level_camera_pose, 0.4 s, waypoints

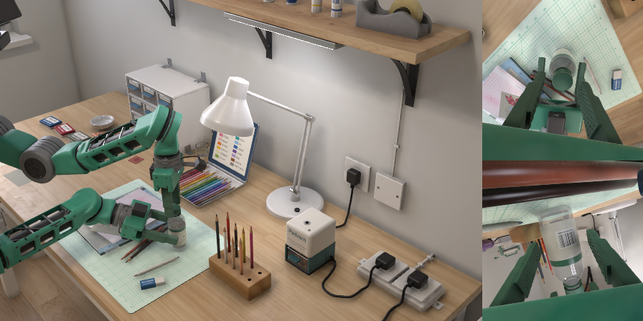R -194 905 1193, 95 32 -6, 6 -1 100, 70. L -201 833 1193, 0 100 0, -18 0 -98, 50. Base. Camera 956, -1 50 86, 100 3 0
R451726548595532494506499600070 L450708548500600500482500402050 B500500500

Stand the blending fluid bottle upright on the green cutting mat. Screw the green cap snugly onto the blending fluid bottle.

R437722548595531504496500600070 L441697545
